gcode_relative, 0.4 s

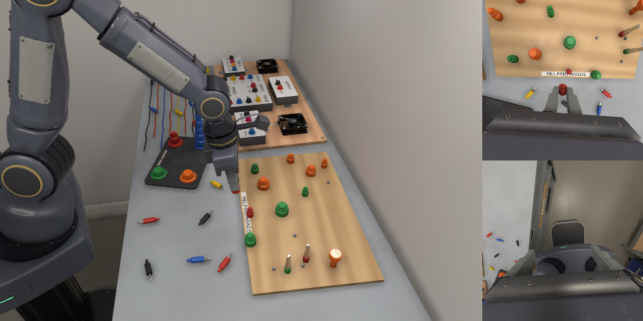R 304 54 324, 0 0 -100, 0 -100 0, 110. L 164 569 107, 6 13 -99, 91 -41 0, 15. Base. Camera 711 337 671, -70 32 -64, 44 90 -3

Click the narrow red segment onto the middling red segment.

T2 G91 G1 X-97.6 Y-13.2 Z17.4 A0.0 B0.0 C0.0 S0.1
